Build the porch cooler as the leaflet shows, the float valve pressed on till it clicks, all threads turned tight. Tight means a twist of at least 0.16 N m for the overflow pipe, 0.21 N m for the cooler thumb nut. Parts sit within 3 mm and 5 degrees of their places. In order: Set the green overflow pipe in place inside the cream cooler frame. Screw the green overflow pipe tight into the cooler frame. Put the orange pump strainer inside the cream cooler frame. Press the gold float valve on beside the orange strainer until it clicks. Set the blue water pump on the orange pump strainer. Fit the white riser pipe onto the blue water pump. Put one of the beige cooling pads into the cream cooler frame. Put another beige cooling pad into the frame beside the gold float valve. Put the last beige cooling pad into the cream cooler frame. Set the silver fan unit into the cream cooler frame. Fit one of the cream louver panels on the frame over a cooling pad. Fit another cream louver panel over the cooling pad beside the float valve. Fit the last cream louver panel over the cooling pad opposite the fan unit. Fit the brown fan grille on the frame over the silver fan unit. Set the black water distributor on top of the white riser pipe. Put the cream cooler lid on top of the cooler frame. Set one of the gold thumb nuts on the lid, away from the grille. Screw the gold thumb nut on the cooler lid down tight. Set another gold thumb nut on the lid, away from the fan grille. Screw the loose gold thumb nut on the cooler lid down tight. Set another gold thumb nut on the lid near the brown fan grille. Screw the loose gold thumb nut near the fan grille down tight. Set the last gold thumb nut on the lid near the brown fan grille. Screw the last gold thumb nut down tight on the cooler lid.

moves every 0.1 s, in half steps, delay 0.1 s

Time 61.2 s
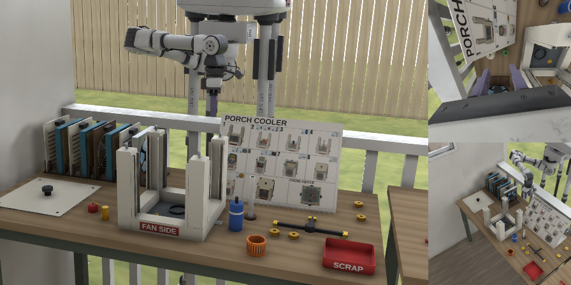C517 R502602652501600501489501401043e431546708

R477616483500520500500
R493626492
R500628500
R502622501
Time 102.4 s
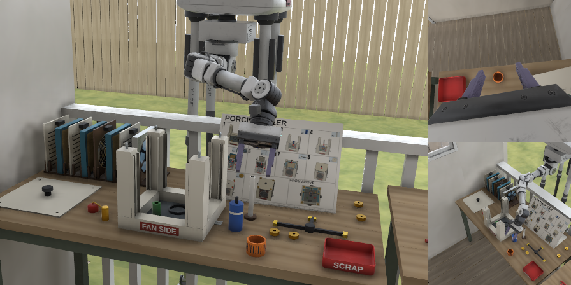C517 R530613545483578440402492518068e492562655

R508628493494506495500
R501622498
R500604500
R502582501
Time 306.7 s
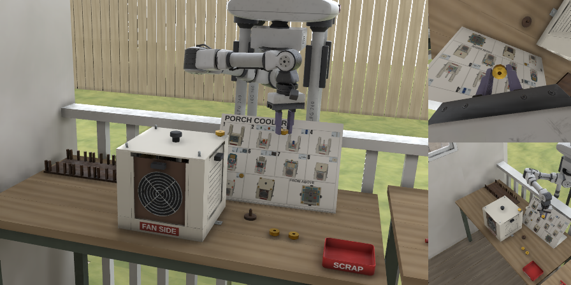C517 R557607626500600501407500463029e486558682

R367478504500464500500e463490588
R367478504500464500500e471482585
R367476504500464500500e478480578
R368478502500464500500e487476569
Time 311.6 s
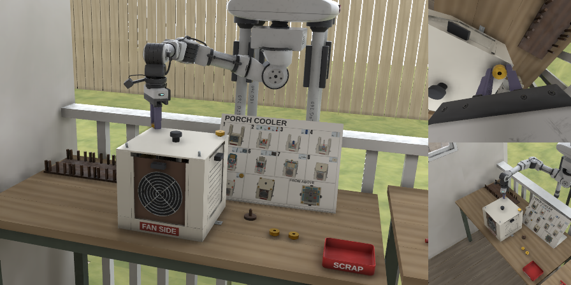C517 R457607628500600501459499591029e475553717

R500504500502618501500
R500504500502618501500
R500504500502618501500
R500504500502618501500
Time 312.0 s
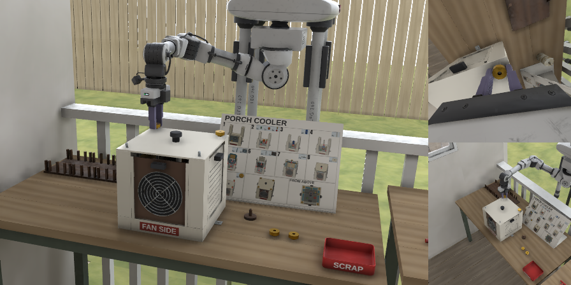C517 R457607628500600501549499587029e476549717

R500504500502614501500
R500504500502592501500
R500504500500566500510e501496498
R500504500500538500507
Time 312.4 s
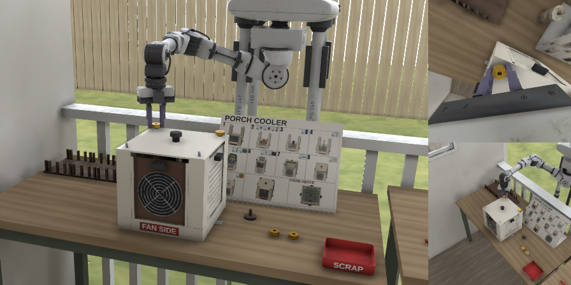C517 R457606628500600501595500530029e478545716

R500504500500512500500
R500504500500464500500
R500500500500418500500
R500498500500394500500
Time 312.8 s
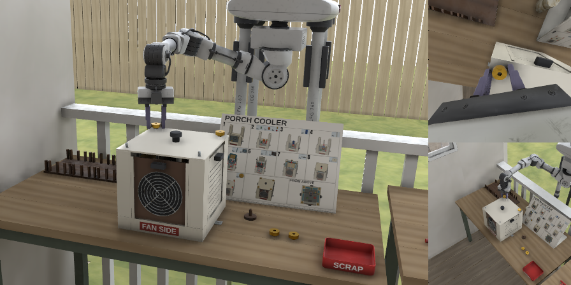C517 R457607628500600501598500517036e477546717

R500498500500390500500
R500500500500390500500
R500500500501390498500
R500500500501390498500
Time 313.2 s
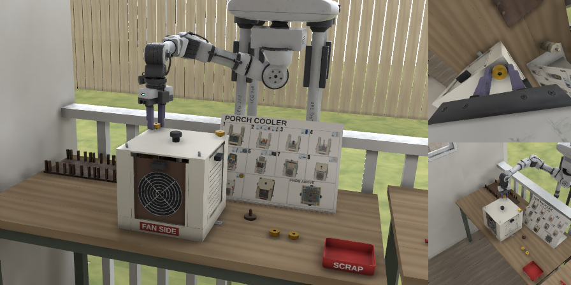C517 R457607628500600501554499584036e476549717

R500500500500388500500
R500500500500388500500
R500500500500390500500
R500500500498390499500
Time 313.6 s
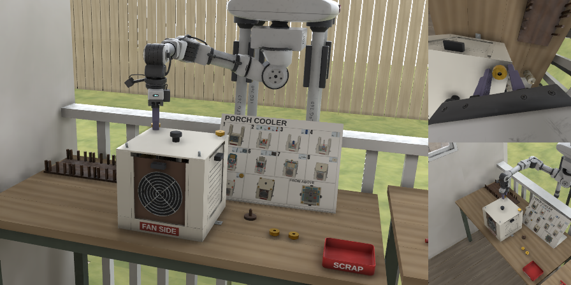C517 R457607628500600502479498598036e475552717

R500500500498390499500
R500498500500388500500
R500500500500388500500
R500502500500390500500
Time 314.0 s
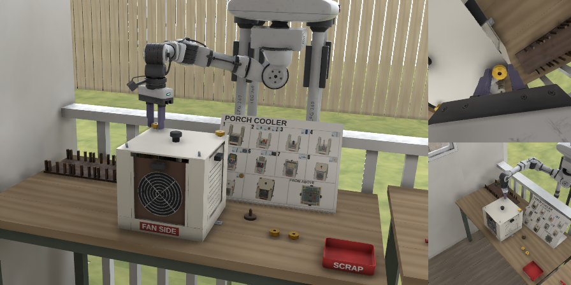C517 R457607628500600501416499555036e475555717

R500500500500390500500
R500500500500390500500
R500500500501388498500
R500500500501390498500
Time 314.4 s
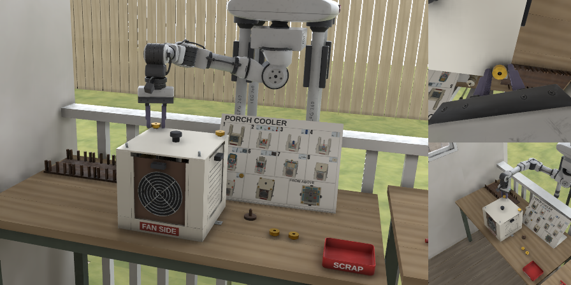C517 R457607628500600501402500480036e474558717

R500500500500390500500
R500500500500390500500
R500500500500388500500
R500500500500388500500
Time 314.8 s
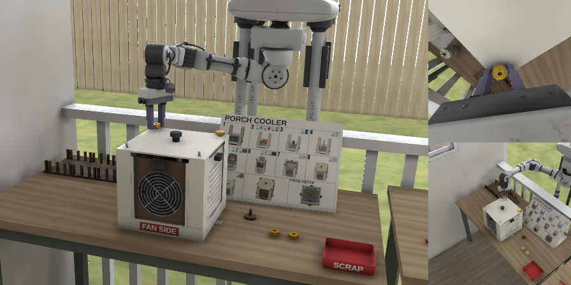C517 R457607629500600501444501417036e474560717

R500500500500390500500
R500500500501390498500
R500500500501392498500
R500500500500412500500
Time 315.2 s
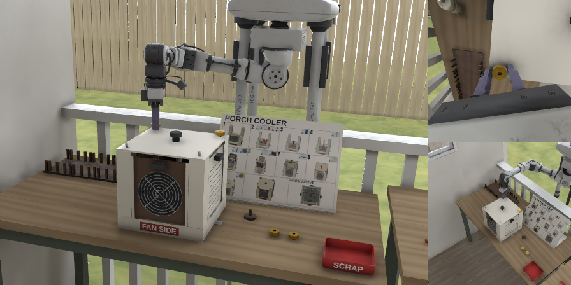C517 R457607628500600501519501402036e474561716

R500500500500438500487
R500500500500466500500
R500500500500484500500
R500500500500494500500
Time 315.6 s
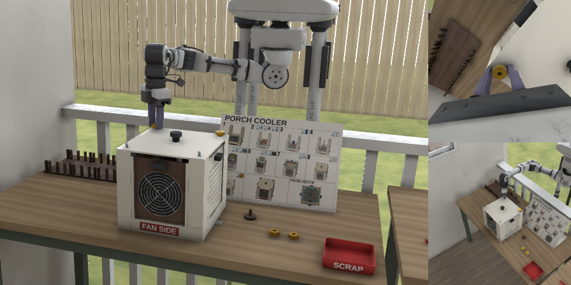C517 R457607628500600501562501421036e474562716

hold
hold
hold
hold
R500500500500544500500
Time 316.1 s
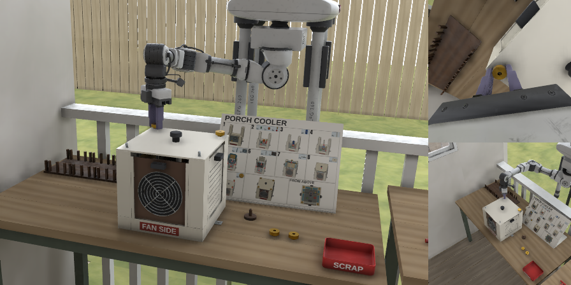C517 R457607628500600501564501423029e474562716

R500500500500586500500
R500500500500610500500
R500500500500610500500e500498500
R500500500500610500500
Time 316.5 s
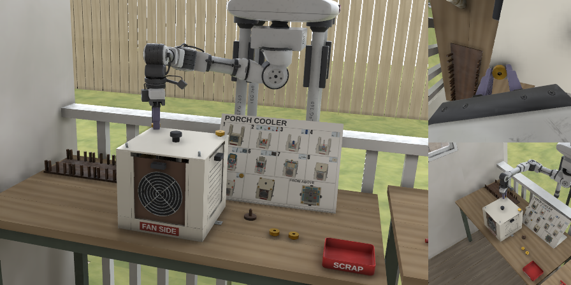C517 R457607628500600501511501401029e474561716

R500500500500610500500
R500500500501612503500
R500500500502612501500
R500500500500610500500
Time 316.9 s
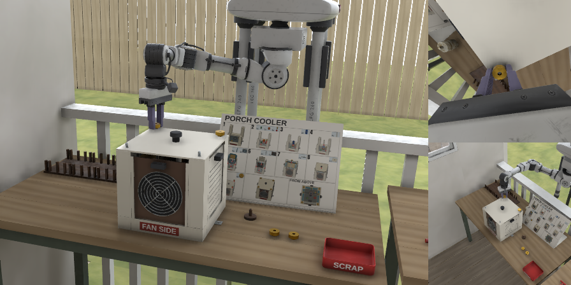C517 R457607628500600501446501416029e474560717

R500500500500610500500
R500500500500612500500
R500500500500612500500
R500502500502610501500
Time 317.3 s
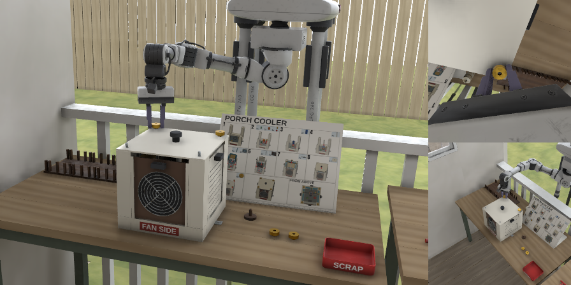C517 R457607628500600501402501478029e474558717

R500502500502610501500e502494501
R500502500501612503500
R500502500499612502500
R500502500499610502500
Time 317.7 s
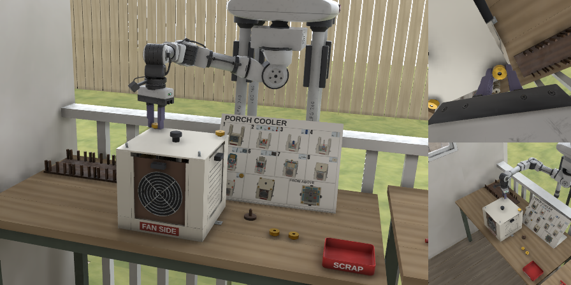C517 R457607628500600501421499561029e475556717

R500502500500610500500
R500502500502612501500
R500502500502612501500
R500502500500610500500
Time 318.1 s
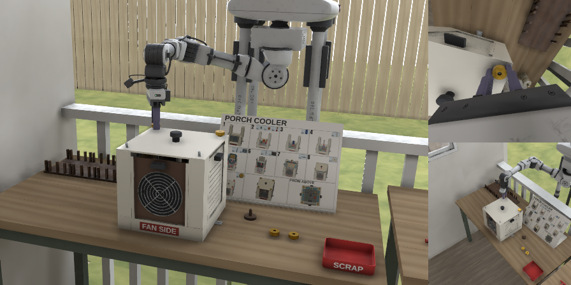C517 R457607628500600501487499599029e475553717

R500502500500610500500
R500502500500612500500
R500502500502612501500e503490497
R500502500502610501500
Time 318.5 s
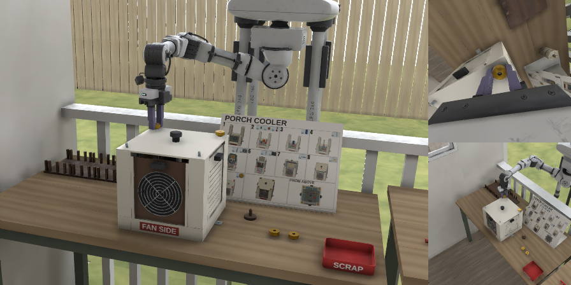C517 R457607628500600501561499579029e476549717

R500502500500606500500
R500502500500588500500
R500502500500562500510
R500502500500536500507
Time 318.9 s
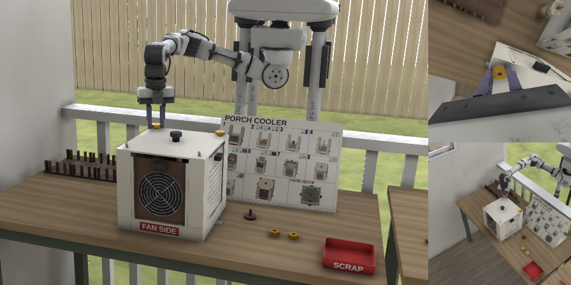C517 R457607628500600501597499524029e477547717

R500502500500510500500
R500502500500462500500
R500502500500418500500
R501498498500394500500
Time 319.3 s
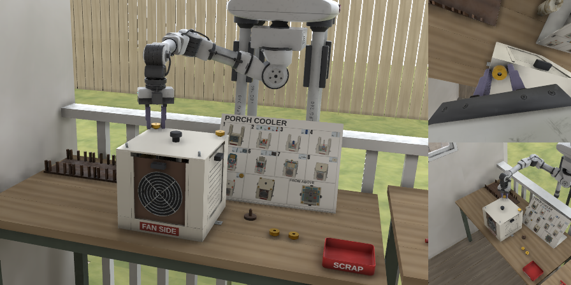C517 R457607628500600501595499531036e477546717

R500498500500388500500
R500500500500388500500
R500500500500390500500
R500500500500390500500
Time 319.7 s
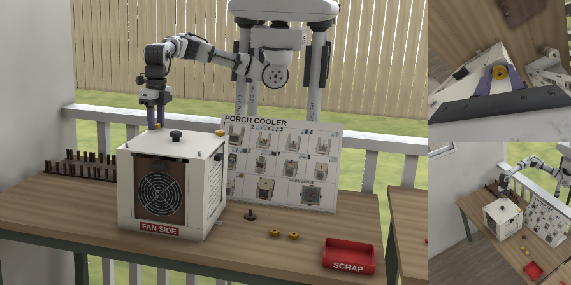C517 R457607628500600501554499584036e476550717

R500500500501390498500
R500500500500390500500
R500500500500388500500
R500500500500388500500
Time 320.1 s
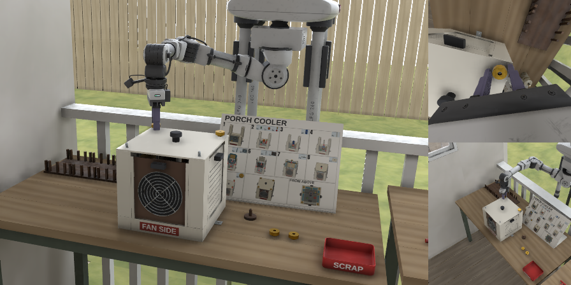C517 R457607628500600501480499598036e475553717

R498500499501390498500
R500500500501390498500
R500500500500390500500
R500500500498388499500
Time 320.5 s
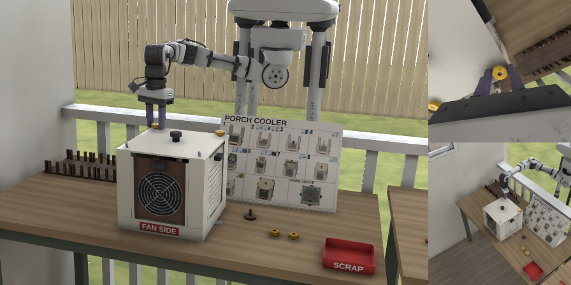C517 R457607628500600502412499547036e475555717

R500500500498388499500
R500500500501390498500
R500500500500390500500
R500500500500390500500
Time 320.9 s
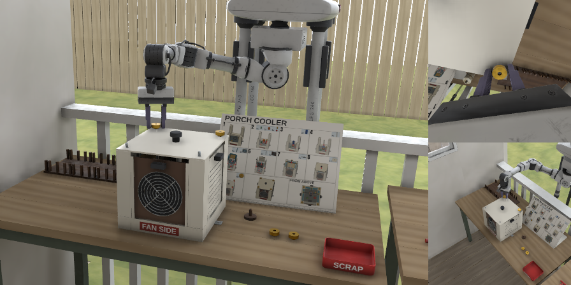C517 R457607628500600502404501471036e474558717

R500500500500388500500
R500500500500388500500
R500500500500390500500
R500500500501390498500
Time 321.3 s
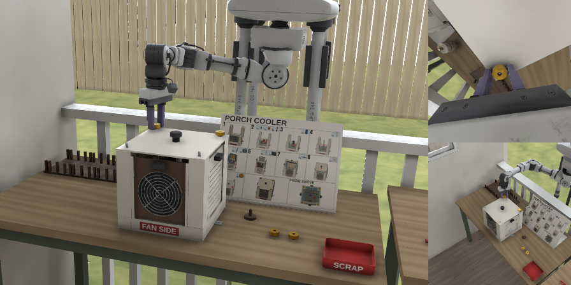C517 R457607628500600501453501412036e474560717

R500500500501390498500
R500500500500390500500
R500500500500392500500
R500500500500412500500
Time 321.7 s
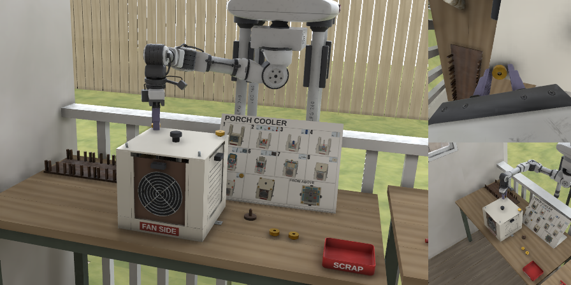C517 R457607628500600501528501404036e474561717

R500500500500438500488
R500500500500464500500
R500500500500484500500
R500500500500494500500
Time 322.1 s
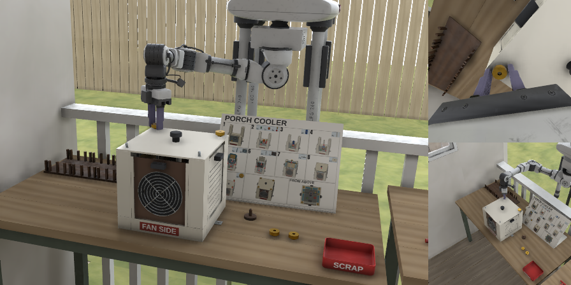C517 R457607628500600501562501421036e473562717

hold
hold
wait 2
R500500500500544500500
R500500500500588500500e500502500
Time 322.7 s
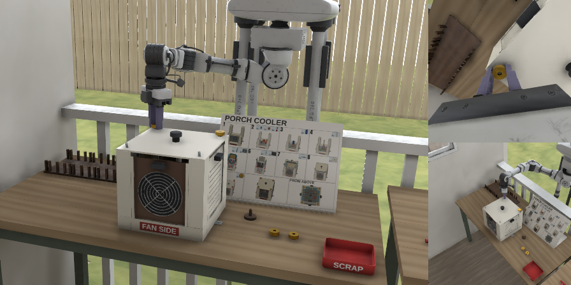C517 R457607628500600501564501423027e473562716

R500500500500610500500
R500500500500610500500
R500500500500610500500
R500500500500612500500
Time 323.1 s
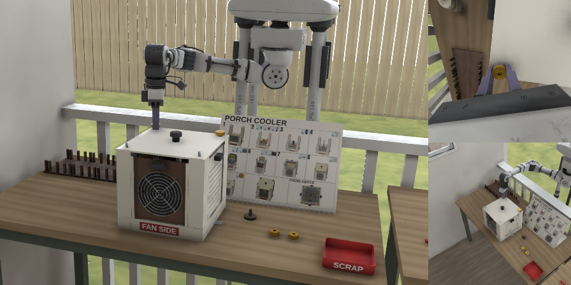C517 R457607628500600501502501400027e474562716

R500500500500612500500
R500500500500610500500
R500500500502610501500
R500500500502612501500
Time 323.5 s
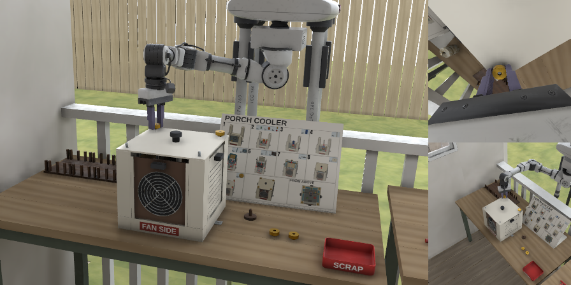C517 R457607628500600501431501428027e474560717

R500500500500612500500
R500500500499610502500
R500502500501610503500
R500502500502612501500e502494501
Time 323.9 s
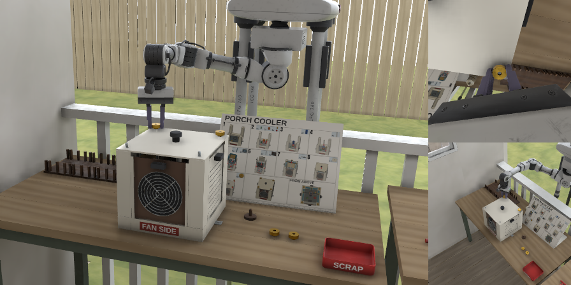C517 R457607628501600501401501488027e474557717

R500502500500612500500
R500502500500610500500
R500502500502610501500
R500502500502610501500
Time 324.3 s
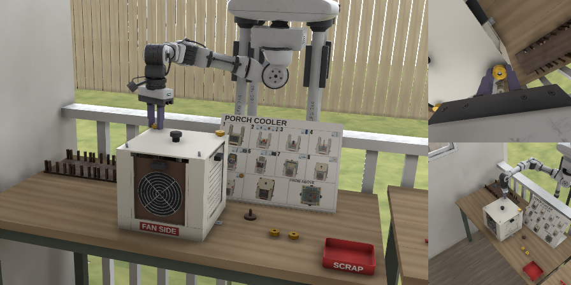C517 R457607628500600501427500569027e475556717

R500502500502612501500
R500502500502612501500
R500502500502612501500
R500502500502610501500
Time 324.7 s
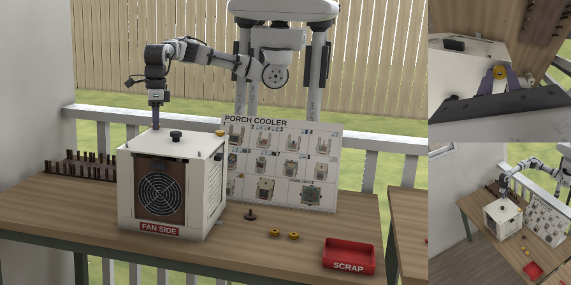C517 R457607628501600501497499600027e475553717

R500502500502610501500e503488497
R500502500502610501500
R500502500502612501500
R500502500502608501500
